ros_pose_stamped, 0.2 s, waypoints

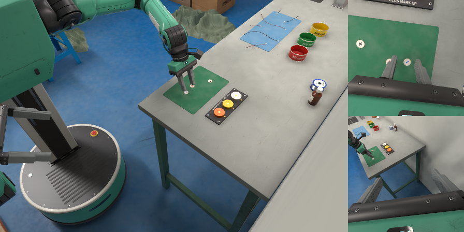R 529 -23 1125, 37 79 -49, 91 -41 4, 110. L 432 520 845, 33 1 -94, 2 -100 0, 40. Camera 970 -20 1579, -48 41 -78, 67 74 -3
right_pose: {position: {x: 0.5291, y: -0.0227, z: 1.1248}, orientation: {x: -0.719, y: -0.479, z: -0.431, w: 0.260}}
right_gripper: {position: 0.1100}
left_pose: {position: {x: 0.4324, y: 0.5201, z: 0.8445}, orientation: {x: -0.986, y: -0.012, z: -0.167, w: 0.001}}
left_gripper: {position: 0.0401}

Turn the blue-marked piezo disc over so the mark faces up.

right_pose: {position: {x: 0.5293, y: -0.0223, z: 1.1247}, orientation: {x: -0.719, y: -0.479, z: -0.431, w: 0.260}}
left_pose: {position: {x: 0.4308, y: 0.5173, z: 0.8411}, orientation: {x: -0.986, y: -0.009, z: -0.166, w: -0.001}}
